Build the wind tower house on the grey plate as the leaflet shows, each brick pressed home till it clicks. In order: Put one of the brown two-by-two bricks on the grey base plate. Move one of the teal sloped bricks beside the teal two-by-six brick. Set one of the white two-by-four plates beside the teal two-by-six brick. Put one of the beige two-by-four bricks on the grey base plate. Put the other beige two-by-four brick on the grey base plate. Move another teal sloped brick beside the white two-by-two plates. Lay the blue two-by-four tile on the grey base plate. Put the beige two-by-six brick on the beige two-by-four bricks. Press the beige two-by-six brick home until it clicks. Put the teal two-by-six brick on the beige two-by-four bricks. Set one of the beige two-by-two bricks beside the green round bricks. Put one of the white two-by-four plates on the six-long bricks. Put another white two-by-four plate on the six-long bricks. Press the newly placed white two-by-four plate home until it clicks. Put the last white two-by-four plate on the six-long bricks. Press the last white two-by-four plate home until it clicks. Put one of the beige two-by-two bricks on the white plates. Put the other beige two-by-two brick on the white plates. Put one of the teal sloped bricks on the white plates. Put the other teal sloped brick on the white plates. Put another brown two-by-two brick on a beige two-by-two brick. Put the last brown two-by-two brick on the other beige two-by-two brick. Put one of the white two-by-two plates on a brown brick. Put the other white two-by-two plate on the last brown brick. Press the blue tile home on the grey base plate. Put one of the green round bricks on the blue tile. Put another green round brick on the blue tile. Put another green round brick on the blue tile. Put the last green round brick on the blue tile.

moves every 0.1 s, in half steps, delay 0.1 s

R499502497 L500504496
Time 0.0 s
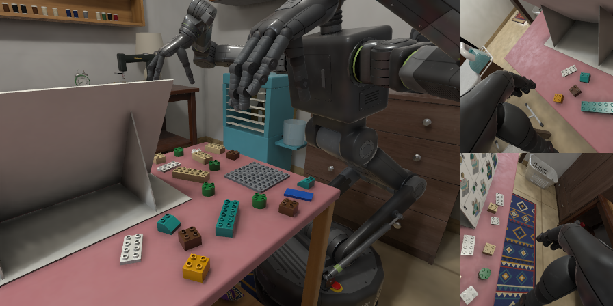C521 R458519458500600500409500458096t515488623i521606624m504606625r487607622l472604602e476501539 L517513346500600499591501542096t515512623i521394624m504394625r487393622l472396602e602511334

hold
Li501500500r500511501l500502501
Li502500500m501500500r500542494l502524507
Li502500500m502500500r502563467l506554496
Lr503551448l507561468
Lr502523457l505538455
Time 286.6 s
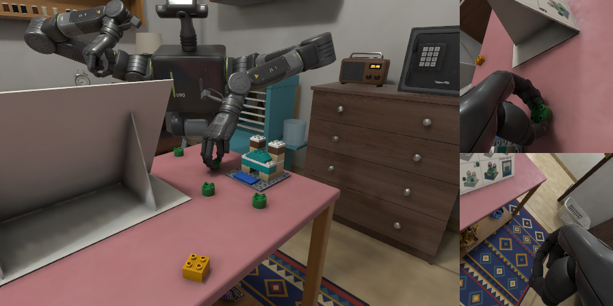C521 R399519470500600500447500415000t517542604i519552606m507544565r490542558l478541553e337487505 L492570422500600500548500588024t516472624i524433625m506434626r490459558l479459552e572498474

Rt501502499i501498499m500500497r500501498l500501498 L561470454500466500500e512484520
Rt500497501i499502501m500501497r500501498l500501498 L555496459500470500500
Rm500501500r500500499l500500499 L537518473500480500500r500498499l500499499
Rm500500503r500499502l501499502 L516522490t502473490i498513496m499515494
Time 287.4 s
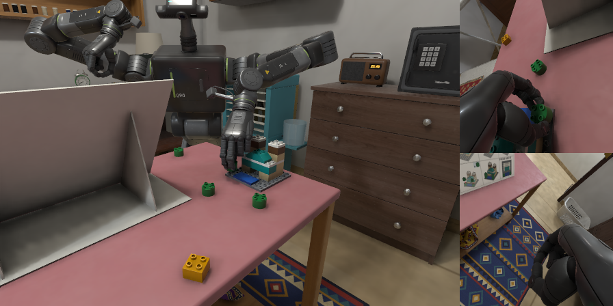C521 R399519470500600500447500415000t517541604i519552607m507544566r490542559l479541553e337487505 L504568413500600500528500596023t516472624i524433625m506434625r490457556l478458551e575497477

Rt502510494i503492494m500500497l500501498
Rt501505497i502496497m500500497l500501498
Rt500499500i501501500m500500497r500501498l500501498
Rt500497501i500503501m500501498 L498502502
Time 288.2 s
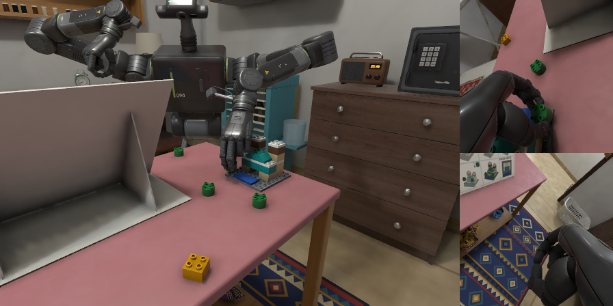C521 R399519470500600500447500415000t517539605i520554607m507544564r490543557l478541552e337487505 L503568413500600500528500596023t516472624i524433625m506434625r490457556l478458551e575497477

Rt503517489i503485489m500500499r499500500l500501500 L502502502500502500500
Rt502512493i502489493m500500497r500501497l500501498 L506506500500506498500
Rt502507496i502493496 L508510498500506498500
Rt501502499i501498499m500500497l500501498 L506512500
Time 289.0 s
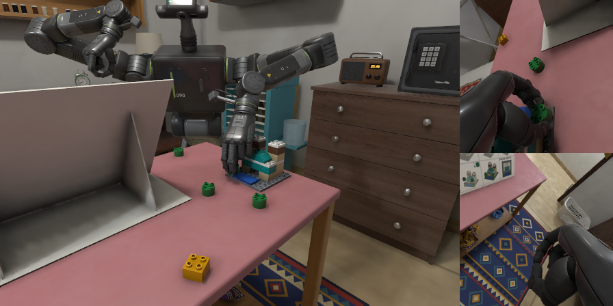C521 R399519470500600500447500415000t517540605i520554607m507545563r490543555l478542550e337487505 L505570412501600499531500595023t515472624i524433625m506434625r490457556l478458551e575498477

Rt501511494i501490494m500500504l501499503 Lt502467486i498517494m500518492
Rt503517489i503485489m500500501r500499501l500500501 Lt503465485
Rt503514491i503487491m500500497r500501497l500501498
Rt502509494i502492494m500500497r500501497l500501498
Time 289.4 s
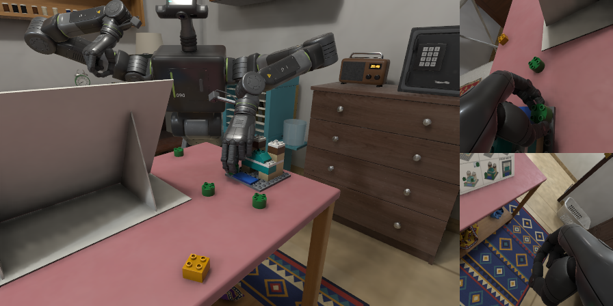C521 R399519470500600500447500415000t517542604i519552606m507544566r490542559l478541553e337487505 L505570412501600500531500595023t515472624i524434625m506434625r490457556l478458551e575499477

Rt501504497i501496497m500500497l500501498 L502512502
Rt501500500i501500500m500501497r500501498l500501498 L502518502
Rt500497501i500502501m500501498 L502524502
Ri500502501m500500502r500499501l501499501 L502528500
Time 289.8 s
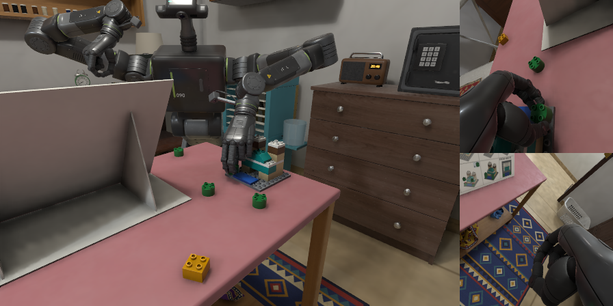C521 R399519470500600500447500415000t517541604i520553606m507545562r490543556l478542550e337487505 L505571412501600499531501595023t515472624i524434625m506434625r490457556l478458551e575499477

Rm500499504r500498503l501498503 L502526502
Rt501507496i501494496m500499505r500498504l501498504
Rt503515491i503487491l500499502
Rt503517489i503485489m500500499r500501499l500501500
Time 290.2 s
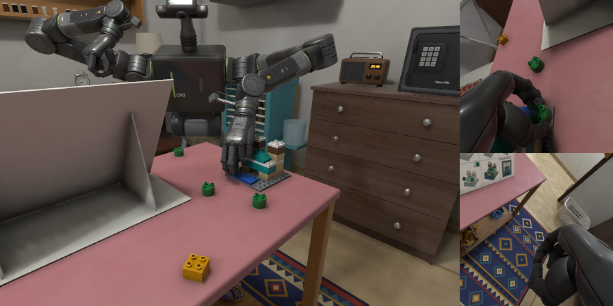C521 R399519471500600500447500415000t517541603i520552606m507544566r490541559l479540553e337487505 L505571412501600498531501595023t515473624i524435624m506435624r490457556l478458551e575500477

Rt502512493i502489493m500500497r500501497l500501498
Rt502507496i502493496 L502526502
Rt501502499i501498499m500500497r499501498l500501498 L502530502
Rt500497501i499502501m500501497r499501498l500501498 L502532502
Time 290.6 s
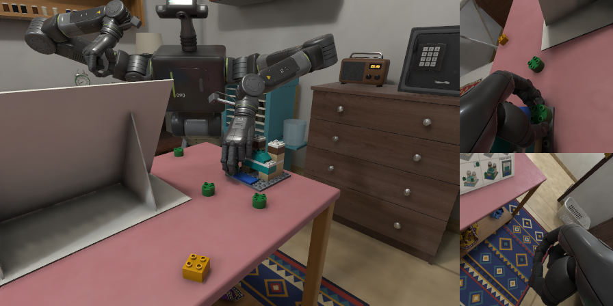C521 R399519471500600500447500415000t517542604i521552606m507544564r490542557l478541552e337487505 L505571412501600498531501595023t515473624i524435624m506435624r490457556l478458551e575500477

Rm500501500r500501499l500500499
Rm500500503r500499502l501499502
Rt500503499i500497499m500499505r500499504l501499503
Rt502511494i502490494l501499503
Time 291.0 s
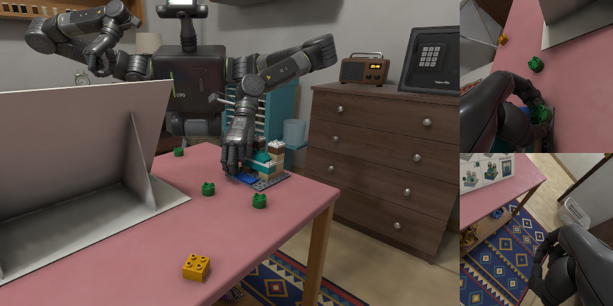C521 R399519471500600500447500415000t517540605i520554607m507545564r490542557l478541552e337487505 L504571412501600498531501595023t515474624i524435624m506436624r490457556l478458551e575500476

Rt503517489i503485489m500500501r500500501l500500501
Rt503515490i504487490m500501498r500501498l500501498 L504524504
Rt502509494i503492494m500500497l500501498 L502516504e498494500
Rt501505497i502496497m500500497r500501498l500501498 L502508504
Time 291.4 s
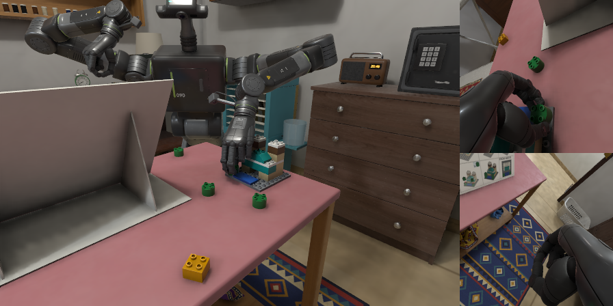C521 R399519471500600500447500415000t517542604i519552606m507545565r490543558l478541552e337487505 L505571412501600499531501595023t515474624i524435624m506436624r490457556l478458551e575500476

Rt501500500i501500500m500500497r500501498l500501498 L502502504t503471490i498511497m499512496
Rt500497501i500502501m500501498r500501498 L502500502t501490498i499504499m500505499
Ri499502501m500500501r500499501l501499501 Lt500501500i500500499m500500499
Rm500500504r500498503l501498503 Lt500502500i500499500m500499500
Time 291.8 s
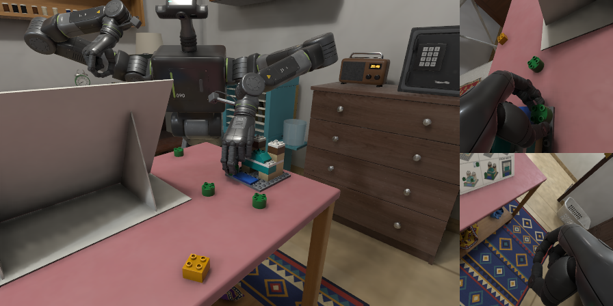C521 R399519470500600500447500415000t517540604i520554607m507545562r490544555l478542550e337487505 L505571412501600500531500595025t516474624i524434625m506435625r490457556l478458551e575499477

Rt501507497i501494497m500499505r500498504l501498504 Lt500502500i500499500m500498500
Rt503514492i503487492r500499502l500500502 Lt500502500i500498500m500498500
Rt503517489i503484489m499500500r500501499l500501500 Lt500506500i500494500m500494500r500501501l500501501
Rt502512493i502489493m500500497r500501497l500501498 L500502502t500507500i500490501m500492500r500501502l501503503
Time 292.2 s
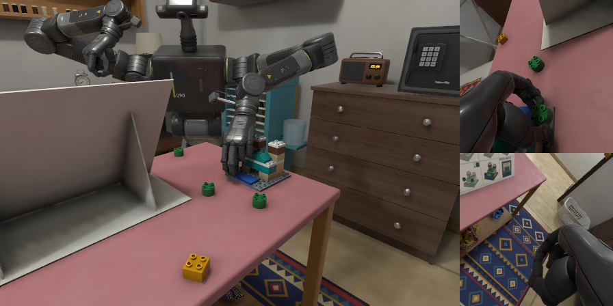C521 R399519470500600500447500415000t517542604i519552606m507544567r490542559l478541554e337487505 L505571412501600500531500595030t515477624i524432624m506432625r490457556l478458551e575499477

Rt501507496i502494496 Lt500505500i499493501r500502506l501503504
Rt501502499i501498499m500500497r500501498l500501498 Lt500502500i499498501r500501504l500500504
Rt500497501i499502501m500500497r500501498l500501498 L500500502r500501506l500500503
Ri498503501m500501499r499500499l500500499 L500488502m500499501r500501505
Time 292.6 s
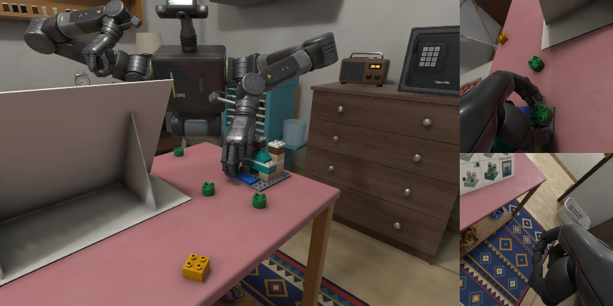C521 R400519470500600500447500415000t518542604i521552606m507544563r490543556l478542551e337487505 L505571412501600500531500595043t515483624i524424626m506425625r490459561l478460555e575499477

Rm500500502r500499502l501499502 L500472502t500499500l500500502
Rt500503498i500497498m500500505r500499504l501498503 L500460500500502500500i500499500
Rt502511494i502490494l501499503 L504452494500504500500r500500501l501500502
Rt503517489i503484489m500500501r500500501l500500501 L513440470500510500500
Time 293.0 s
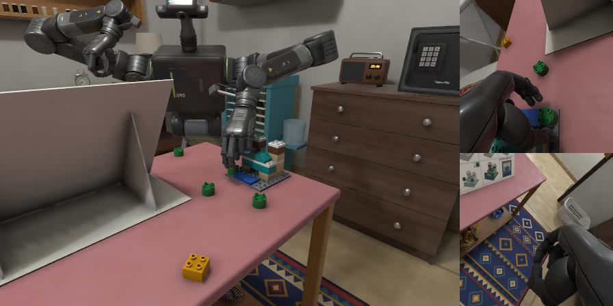C521 R400519470500600500447500415000t518540605i520554607m507544564r490542558l478541552e337487505 L505566412501600500532500595043t515482624i524425626m506424626r490460565l478460557e576497478

Rt503515491i504486491m500501497r500501497l500501498 L521434443500520500500t500502500i500498500m500498500e492476502
Rt502511494i503490494m500500497r500501497 L530452415500530500500l500500501
Rt501505497i501496498m500500497 L537478397502536500500l500501501
Rt501500500i501500500m500501497r499501498l500501498 L543506389502540502500
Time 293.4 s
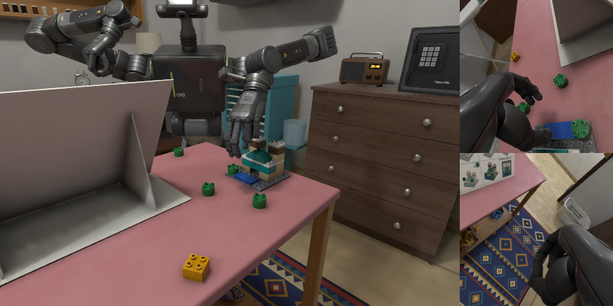C521 R399519470500600500447500415000t517542604i519551606m507545563r490543556l478541552e337487505 L510553399501600500546500589046t515484624i524423626m506422626r490460566l479460559e574493478

Rt500498501i500503501m500501498 L543518393500540502500
Rt500498501i500502501m500500502r500500501l501500501 L536532413498532502500
Rm500499504r500499503l501499503 L524542437498524500500
Rt501506496i501493496m500499505r500498504l501498504 L515550464498514500500
